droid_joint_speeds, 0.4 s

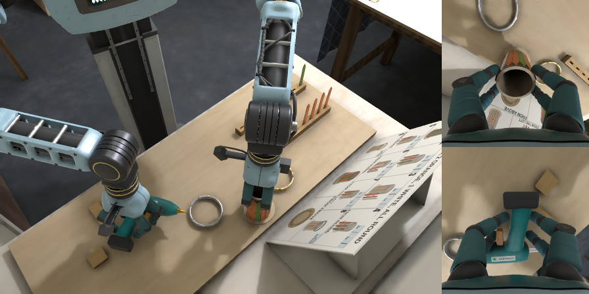R joints 74 32 -86 83 -111 87 1, 537 -165 75, 7 -13 -99, -62 -78 6, 30, tips 18 -17 131, 19 29 131, -19 26 131, -19 -38 131. L joints 97 7 -123 49 118 -72 -5, 603 100 115, 0 0 -100, -77 63 0, 49, tips 19 33 131, 19 -32 131, -19 -32 131, -19 31 130. Torso joints 751. Base. Camera 893 -107 777, -52 23 -82, 43 90 -3

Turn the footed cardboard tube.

[0.00, 0.00, 0.00, 0.00, 0.00, 0.00, 0.00, 0.87, -0.001, -0.002, 0.000, 0.000, 0.000, 0.000, 0.000, 0.000, 0.000, 0.000, 0.000, 0.000, 0.01, 0.00, -0.03, 0.00, 0.03, 0.01, 1.20, 0.69, 0.000, 0.000, 0.000, 0.000, 0.000, 0.000, 0.000, 0.000, 0.000, 0.000, 0.000, 0.000, 0.000, 0.000, 0.000, 0.000]
